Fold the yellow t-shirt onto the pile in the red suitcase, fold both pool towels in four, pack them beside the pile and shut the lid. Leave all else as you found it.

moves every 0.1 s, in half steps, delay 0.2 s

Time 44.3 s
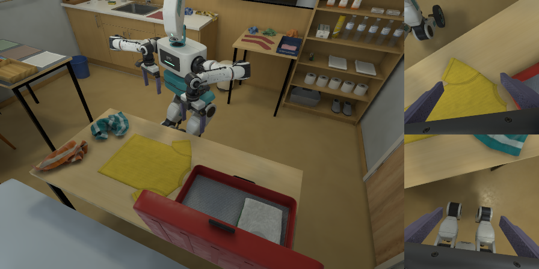C543 R424699569500600500430500571128e364643614 L493695474500600500570500429128e555634516

hold
B500500503
B500500512
B500500524
L502500499 B500500536
R502500499 B500500547
L502500501 B500500557
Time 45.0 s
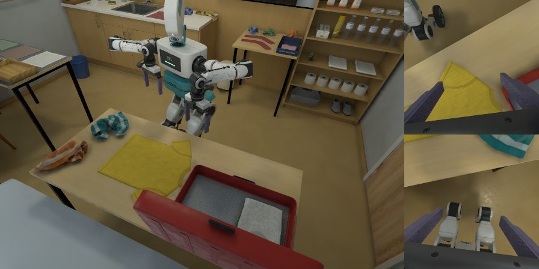C543 R426699567500600500426500567128e365643610 L500695475500600500574500433128e558634519

B500500564
L502500501 B500500569
B500500573
B500500576
B500500576
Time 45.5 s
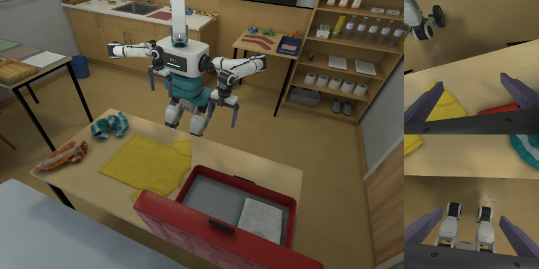C543 R440699558500600500414500551128e371643586 L531695483500600500586500449128e580635540

B500500574
L500500500 B500500570
B500500564
B500500556
B500500547
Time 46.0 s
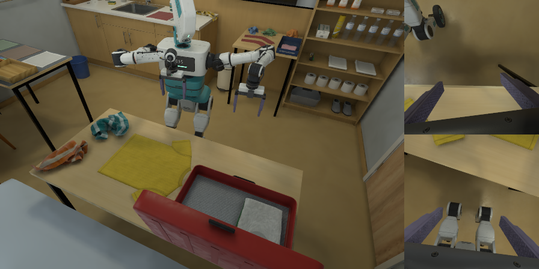C543 R462699550500600500402500522128e386642558 L571695507500600500598500478128e600635573

B500500537
L499500498 B500500525
L498500499 B500500513
R498500499 L497500497 B503500504
B513500500
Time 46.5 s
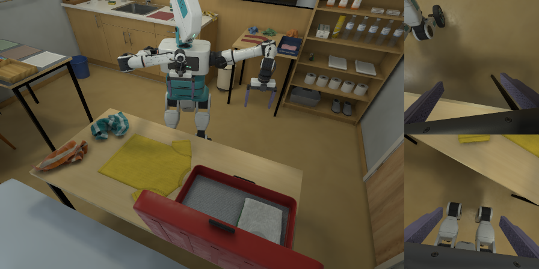C543 R473699548500600500400500507128e398642544 L588695522500600500600500493128e607635594

L499500498 B527500499
B541500499
B551500499
B557500500
B560500500
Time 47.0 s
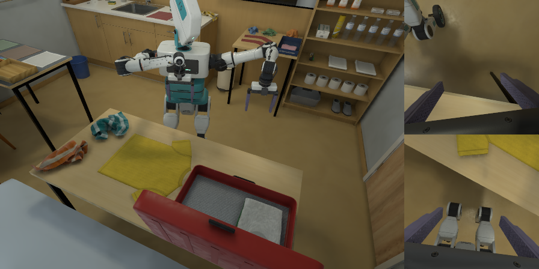C543 R472699538500600500400500507128e398642533 L587695511500600500600500493128e606634583

B559500499
B555500499
R501500502 B548500500
B537500500
B524500500
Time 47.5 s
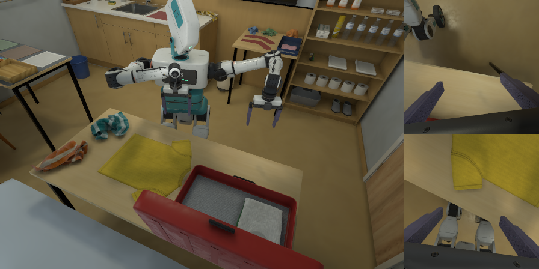C543 R469699503500600500400500508128e395643501 L584695476500600500600500492128e603634551

B510500499
B501500491
B498500476
L498500499 B499500460
R498500499 B500500446
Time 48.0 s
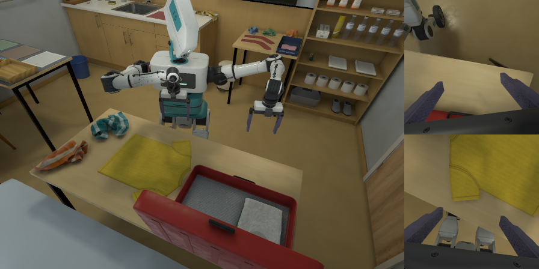C543 R468699495500600500400500509128e394643490 L582695466500600500600500492128e602634538

R498500499 L498500499 B500500438
R498500501 B500500435
B501500439
B501500448
B500500463
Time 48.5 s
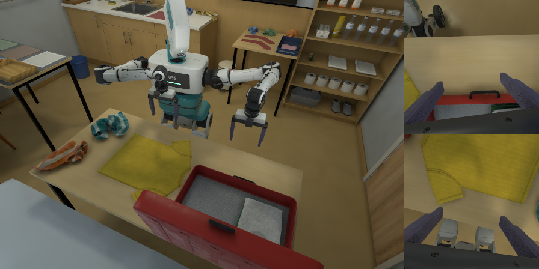C543 R451699498500600500405500531128e379643508 L555695445500600500595500469128e593634513

B500500480
L502500501
R502500499
R502500499 L502500499
hold
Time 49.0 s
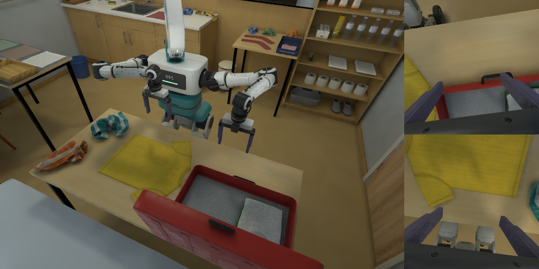C543 R444699500500600500408500540128e372643520 L543695437500600500592500460128e585634499

hold
hold
R494502500500496500500 L490502507500504500500
R485506500500492500495 L480506516500510500495
R482508501500488500500 L476506519500512500500
R482508501500488500492 L474508518500512500492
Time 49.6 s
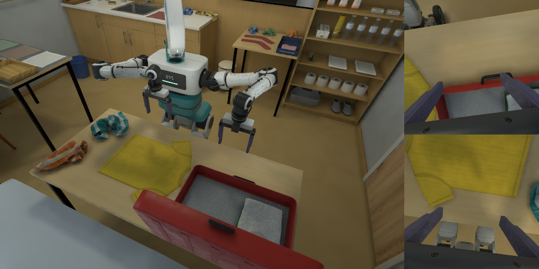C543 R443699500500600500408500539128e372643520 L543695438500600500591500459128e585634499

R481508499500488500500 L472510520500512500500
R479510500500486500496 L471510523500514500496
R477510500500484500500 L468510526501516502500
R475510501500482500495 L464512527501518502496
R473512499500480500500 L461514530500520500500
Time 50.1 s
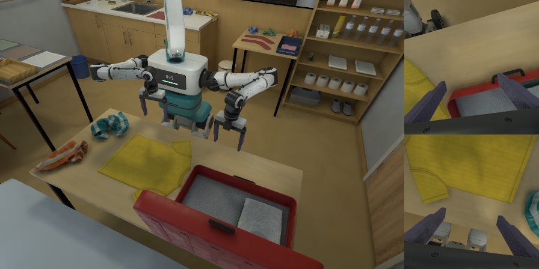C543 R438702500500600500404500527116e367646522 L535697443501600500586499449116e585634499

R471516500500480500494 L459516532500520500494
R469518500501478502500 L455518533500522500500
R467518501501476502493 L452518535500526500494
R465520500500472500500 L450520537502528501500
R463522500500470500493 L449522539502528501493
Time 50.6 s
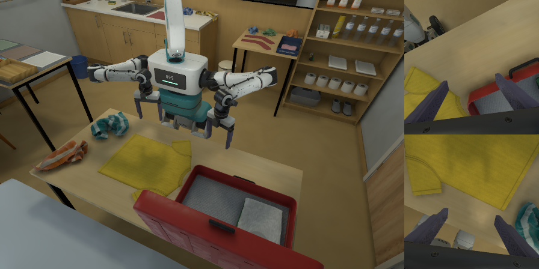C543 R431706500500600500400500508105e361650526 L524701452500600499574499433106e584632498

R465522500500470500500 L447526540500530500500
R465524500500470500492 L447528540501532502493
R465526502500468500500 L447528540501534502500
R465528500498466501492 L449530539501534502492
R466528499498466501500 L450532537501534502500
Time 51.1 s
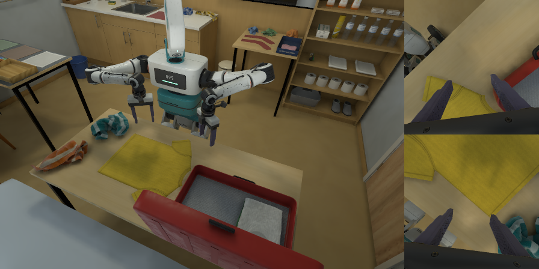C543 R421712500501600500402501480083e354656532 L510708462501600500552500415086e577626493

R469528500501466502492 L452532535501536502493
R473528499501464502500 L455532533501536502500
R475530499500466500495 L457532533501534502495
R477530498500468500500 L462532527500530500500
R477528500500470500496 L465532524500528500497
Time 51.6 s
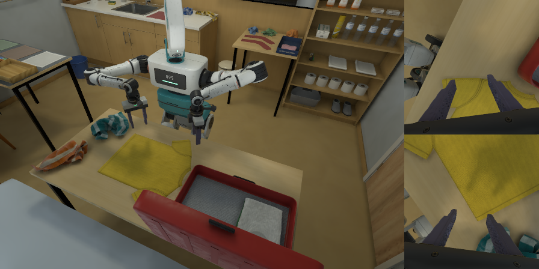C543 R412719500500600500414500449067e348662539 L497717473501600500521500402071e564620485

R479528500500474500500 L468532526501528502500e466516468
R483528499498474501496e490506515 L469530523501526502496e473528464
R485528498498476501500 L474530520501524502500e469518471
R485524500500478500497 L478530517501522502500e467510478
R488524501500480500500 L479528514500520500500e465510479
